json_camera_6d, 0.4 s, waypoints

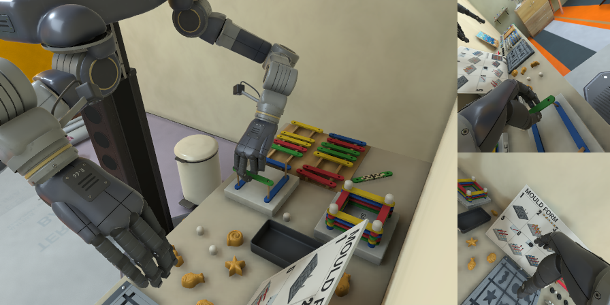R -129 124 433, 7 81 58, 90 20 -38, 96, tips 15 -12 123, 21 106 124, 4 106 125, -13 107 122, -28 104 102. L 53 49 823, 7 81 58, 60 -50 62, 14, tips 15 -33 125, 24 -62 125, 6 -61 125, -10 -40 65, -21 -39 58. Base. Camera 1397, -7 -81 -58
{"right": {"position": [-0.129, 0.124, 0.433], "rotation": [0.428, -0.552, 0.716, 0.901, 0.201, -0.384], "gripper": 0.096, "thumb": [0.015, -0.012, 0.123], "index": [0.021, 0.106, 0.124], "middle": [0.004, 0.106, 0.125], "ring": [-0.013, 0.107, 0.122], "little": [-0.028, 0.104, 0.102]}, "left": {"position": [0.053, 0.049, 0.823], "rotation": [-0.794, -0.310, 0.524, 0.604, -0.501, 0.620], "gripper": 0.014, "thumb": [0.015, -0.033, 0.125], "index": [0.024, -0.062, 0.125], "middle": [0.006, -0.061, 0.125], "ring": [-0.010, -0.040, 0.065], "little": [-0.021, -0.039, 0.058]}, "base": [0.000, 0.000, 0.000]}

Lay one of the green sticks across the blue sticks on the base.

{"right": {"position": [-0.129, 0.124, 0.434], "rotation": [0.428, -0.551, 0.716, 0.901, 0.200, -0.384], "gripper": 0.096, "thumb": [0.015, -0.012, 0.123], "index": [0.021, 0.106, 0.124], "middle": [0.004, 0.106, 0.125], "ring": [-0.013, 0.107, 0.122], "little": [-0.028, 0.104, 0.102]}, "left": {"position": [0.053, 0.052, 0.825], "rotation": [-0.794, -0.309, 0.524, 0.604, -0.501, 0.620], "gripper": 0.011, "thumb": [0.015, -0.035, 0.124], "index": [0.024, -0.061, 0.125], "middle": [0.006, -0.060, 0.125], "ring": [-0.010, -0.040, 0.065], "little": [-0.021, -0.039, 0.058]}, "base": [0.000, 0.000, 0.000]}
